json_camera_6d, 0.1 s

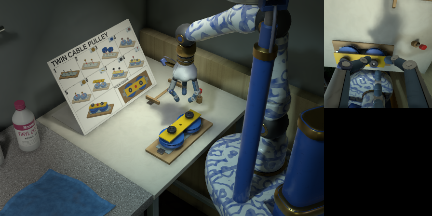R 80 -43 1631, 0 78 62, 90 -27 34, 36, tips 0 -26 147, 23 13 146, -22 13 147. Base. Camera 1130, 0 -78 -63
{"arm": {"position": [0.080, -0.043, 1.631], "rotation": [-0.435, -0.560, 0.705, 0.900, -0.270, 0.342], "gripper": 0.036, "thumb": [0.000, -0.026, 0.147], "index": [0.023, 0.013, 0.146], "middle": [-0.022, 0.013, 0.147]}, "base": [0.000, 0.000, 0.000]}

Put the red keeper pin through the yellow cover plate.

{"arm": {"position": [0.104, -0.065, 1.672], "rotation": [-0.412, -0.573, 0.708, 0.911, -0.258, 0.321], "gripper": 0.036, "thumb": [0.000, -0.026, 0.147], "index": [0.023, 0.013, 0.146], "middle": [-0.023, 0.013, 0.147]}, "base": [0.000, 0.000, 0.000]}
